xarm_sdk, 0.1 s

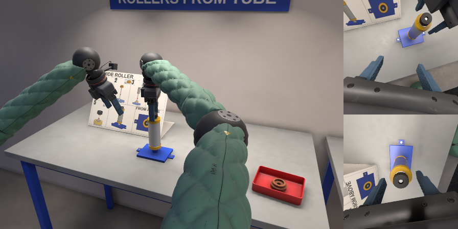R 933 265 191, 0 0 -100, -93 -38 0, 70. L 815 366 244, 35 -14 -93, -36 -93 0, 78. Base. Camera 128 -257 633, 80 43 -42, 48 -88 -1
right.set_servo_cartesian([933.3, 265.1, 190.9, 179.9, 0.1, -68.0])
right.set_gripper_position(541)
left.set_servo_cartesian([815.3, 365.7, 243.7, 179.9, -22.2, -21.0])
left.set_gripper_position(604)
base.move(0.0, 0.0, 0.0)

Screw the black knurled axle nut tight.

right.set_servo_cartesian([933.5, 264.1, 209.2, 180.2, 0.1, -68.0])
left.set_servo_cartesian([815.5, 365.7, 243.5, 179.9, -22.3, -21.0])
